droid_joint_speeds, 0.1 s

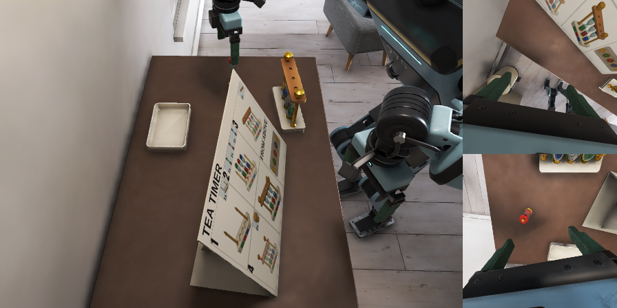R joints 145 33 -96 81 -74 97 -131, 588 -202 186, 0 0 -100, 2 100 0, 110. L joints 156 59 -102 102 109 -101 43, 494 337 208, 0 0 -100, 0 -100 0, 110. Torso joints 277. Base. Camera 848 590 809, -19 -56 -80, -94 33 -1

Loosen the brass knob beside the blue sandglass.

[0.08, 0.05, -0.04, 0.22, 0.07, -0.03, 1.48, 0.36, 0.00, 0.00, 0.00, 0.00, 0.00, 0.00, 0.00, 0.00, 0.000, 0.000, 0.000, 0.00]
